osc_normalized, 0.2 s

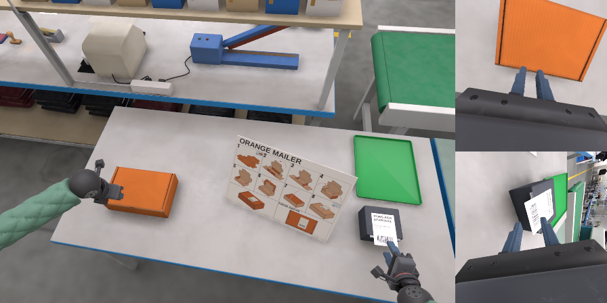R 582 -700 92, 80 -11 -59, 58 -8 81, 36. L 767 242 151, 24 -4 -97, -16 -99 0, 20. Base. Camera 343 -228 1125, 53 6 -85, 1 -100 -6

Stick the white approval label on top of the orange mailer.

[0.087, -0.010, -0.027, 0.007, 0.002, -0.005, 0.40, 0.000, 0.000, 0.000, 0.000, 0.000, 0.000, 0.63, 0.000, 0.000, 0.000]
